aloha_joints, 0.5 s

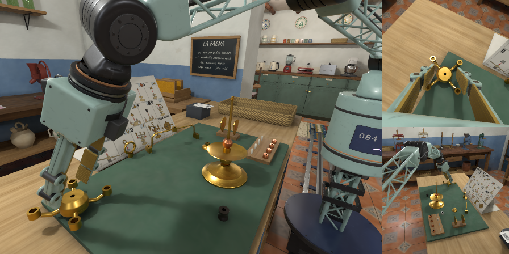R joints 28 73 40 -23 49 54, 1042 -651 91, 16 -42 -89, -93 -35 0, 70. Torso joints 162. Camera 1180 -260 355, -79 -50 -35, -55 84 3
[0.488, 1.278, 0.691, -0.406, 0.856, 0.938, 0.40, 0.162]

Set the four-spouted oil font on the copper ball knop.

[0.488, 1.311, 0.694, -0.421, 0.821, 0.959, 0.40, 0.162]
